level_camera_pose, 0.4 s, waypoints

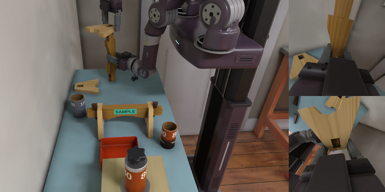R -139 353 1094, -1 100 1, -78 -1 63, 67. L -139 500 1089, -78 1 63, 63 -2 78, 38. Base. Camera 644, 2 56 83, 100 -4 0
R465588524499600501422499563067 L465625522422501563563498578038 B500500500

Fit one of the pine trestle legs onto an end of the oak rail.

R465596524499600501422499563057 L465625522422499563563499578028
